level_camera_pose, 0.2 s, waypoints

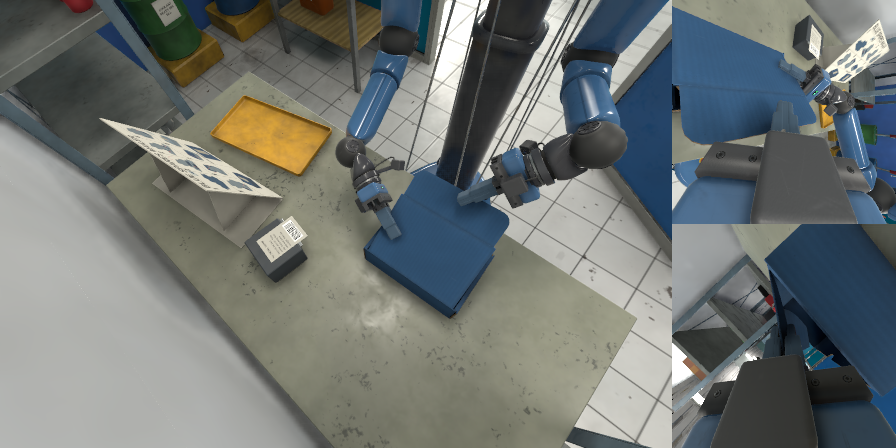R 51 704 303, 43 31 -85, 28 85 45, 9. L 191 602 328, -80 60 -4, -48 -60 64, 0. Base. Camera 820, -11 90 43, 99 13 0
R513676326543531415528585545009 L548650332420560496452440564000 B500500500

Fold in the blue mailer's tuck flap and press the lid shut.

R513676326543532415528584546000 L550655335420559489450444566000
